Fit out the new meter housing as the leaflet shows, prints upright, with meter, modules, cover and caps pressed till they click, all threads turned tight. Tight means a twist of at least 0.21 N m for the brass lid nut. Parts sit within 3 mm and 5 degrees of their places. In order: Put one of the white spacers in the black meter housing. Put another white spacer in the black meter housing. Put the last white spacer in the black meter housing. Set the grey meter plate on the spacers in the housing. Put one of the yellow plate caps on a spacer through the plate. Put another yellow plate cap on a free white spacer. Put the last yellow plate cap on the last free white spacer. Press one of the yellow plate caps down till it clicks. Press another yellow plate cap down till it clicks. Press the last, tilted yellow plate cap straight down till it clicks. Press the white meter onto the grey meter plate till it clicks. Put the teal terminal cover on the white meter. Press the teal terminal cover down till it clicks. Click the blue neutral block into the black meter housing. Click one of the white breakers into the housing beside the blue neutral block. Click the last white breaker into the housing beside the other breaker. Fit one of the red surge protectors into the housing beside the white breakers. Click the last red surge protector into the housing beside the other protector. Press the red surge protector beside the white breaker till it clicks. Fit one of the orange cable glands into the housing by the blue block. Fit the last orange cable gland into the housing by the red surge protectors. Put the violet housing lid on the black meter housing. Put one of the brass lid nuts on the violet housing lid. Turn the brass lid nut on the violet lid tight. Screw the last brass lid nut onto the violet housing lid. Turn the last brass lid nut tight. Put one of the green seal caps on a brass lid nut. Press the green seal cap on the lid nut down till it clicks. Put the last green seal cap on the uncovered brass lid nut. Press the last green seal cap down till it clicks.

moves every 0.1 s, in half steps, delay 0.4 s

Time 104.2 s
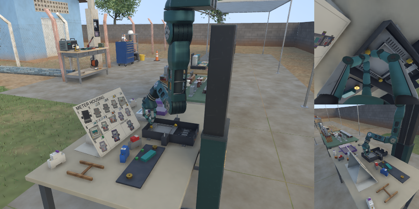C519 R489641569502600507600498495012t500496652i517510653m483510653e522589500

R503512497513442502500i495497500m505497500
R503522497507466504500i495497500m505497500
R502522499502484501500i494497499m506497499
R500518500t500501499i497498498m503498498
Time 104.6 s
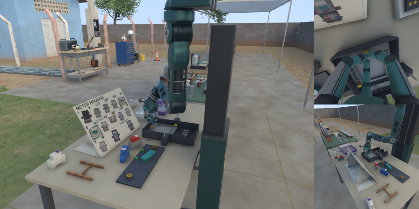C519 R490641568495598520586494551004t500496653i511507653m488507653e522589501

Rt500505497i494496496m506496496
hold
hold
R502502499t500504498
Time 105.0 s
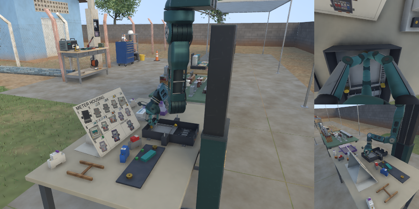C519 R490645568490597522576493564000t500494653i509505654m491505654e522589501

R500506500
R500510500
R500510500
R500512500t500511494i486492491m514492492
R501518502t500526482i468481472m532482473
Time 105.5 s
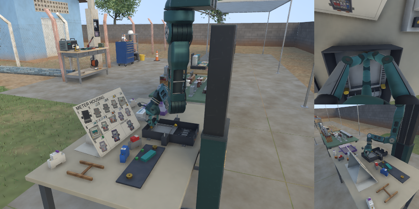C519 R490646567490597522577494564000t500495653i508505653m492505653e522589501

R499522502500500500500t500535473i460477459m540477459
R497524505t500532477i465480466m536479466
R497528505t500530478i466480467m534480467
R497534505t500530477i466480466m535480466
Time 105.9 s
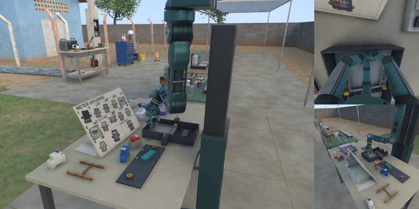C519 R490647567490597522577494564000t500495652i507504652m493504652e522589501

R497502505t500531476i465480465m536479465
Ri464479464
Rt500532475i464479463m536479463
R499504502t500533474i463479461m537479462
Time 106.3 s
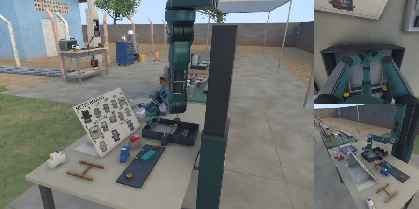C519 R490647567489597523577494564000t500495652i506503652m494504651e522589501

Ri463478460m537478461
Rt500534473i462478459m538478460
R502498499499502498500t500534472i461478458m538478459
R507488494499504496500t500535471i461477457m539478458
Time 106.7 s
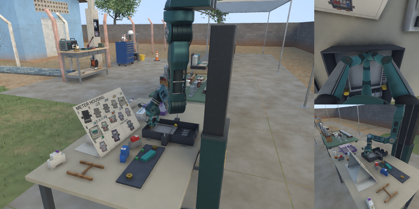C519 R490647567490597522577494564000t500495652i506503651m494503651e522589501

R522482477494512495500t500536470i460477455m539477456
R542488452489526493500i460477454m540477455
R558496435486536487500t500537469i460477453m540477454
R567498424483542486500t500537468i459476452m541477453
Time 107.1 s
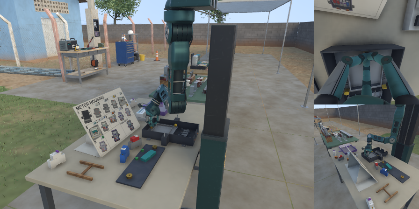C519 R491646567492597522577493563000t500496652i506503651m494503651e523589500

R569500423481546487500t500538467i459476451m541476452
R566502428480544489500t500538466i458476449m541476450
R554502444483536492500t500534472i462478458m538478459
R538502460488524495500t500529478i467481467m533481468
